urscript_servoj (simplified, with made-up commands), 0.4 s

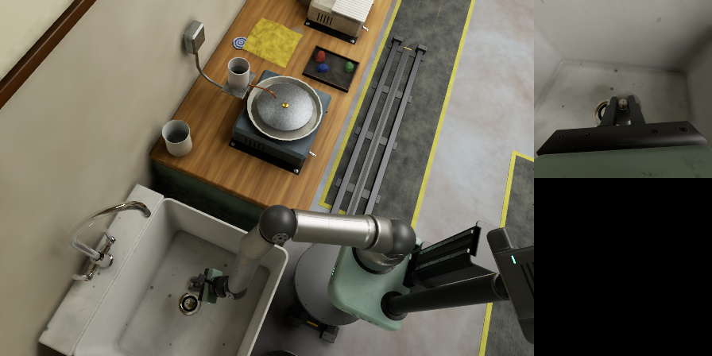R joints -20 68 22 101 -142 43 -33, 574 333 692, 69 16 -71, 23 -97 -1, 19. Torso joints 514. Base. Camera 378 434 2116, 8 -39 -92, -92 -39 9
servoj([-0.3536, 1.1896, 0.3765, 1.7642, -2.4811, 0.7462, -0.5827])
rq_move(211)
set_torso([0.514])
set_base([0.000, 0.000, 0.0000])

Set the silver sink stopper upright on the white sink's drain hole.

servoj([-0.4511, 1.3790, 0.3783, 1.5362, -2.4276, 0.7513, -0.6297])
rq_move(253)
